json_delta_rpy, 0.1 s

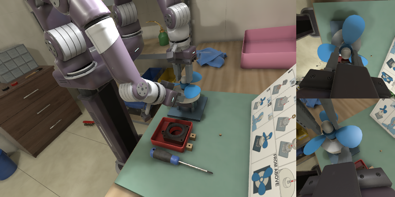R 403 -102 132, 30 71 -64, 92 -39 0, 0. L 396 -21 169, -1 0 -100, 98 -22 -1, 37. Base. Camera 584 -545 497, -49 66 -57, 87 43 -24

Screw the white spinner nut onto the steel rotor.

{"left": {"position": {"x": -0.2, "y": -0.4, "z": -0.2}, "rotation": {"roll": 0.0, "pitch": -0.1, "yaw": 0.6}, "grip": 0.04}}
